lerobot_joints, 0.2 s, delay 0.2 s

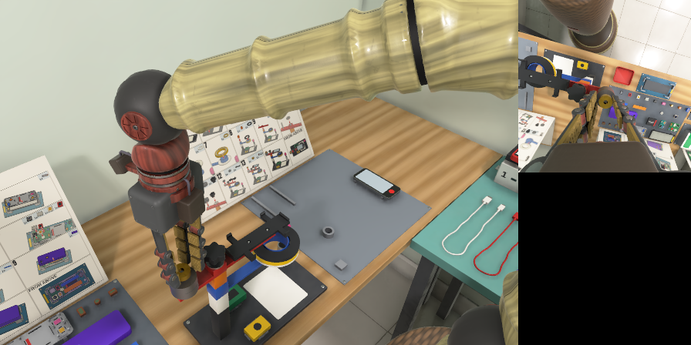R joints -32 -8 22 99 0 68 -165, 419 248 264, 0 0 -100, -30 95 0, 32. Torso joints 63. Base. Camera 32 440 795, 57 -52 -64, -67 -74 0
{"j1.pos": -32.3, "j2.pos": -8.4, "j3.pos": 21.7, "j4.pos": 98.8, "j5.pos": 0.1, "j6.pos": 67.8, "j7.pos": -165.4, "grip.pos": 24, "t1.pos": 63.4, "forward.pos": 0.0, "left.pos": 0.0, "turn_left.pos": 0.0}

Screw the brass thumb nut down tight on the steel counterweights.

{"j1.pos": -32.2, "j2.pos": -8.4, "j3.pos": 21.6, "j4.pos": 98.8, "j5.pos": 0.2, "j6.pos": 67.8, "j7.pos": -165.5, "grip.pos": 13, "t1.pos": 63.4, "forward.pos": 0.1, "left.pos": 0.0, "turn_left.pos": 0.0}
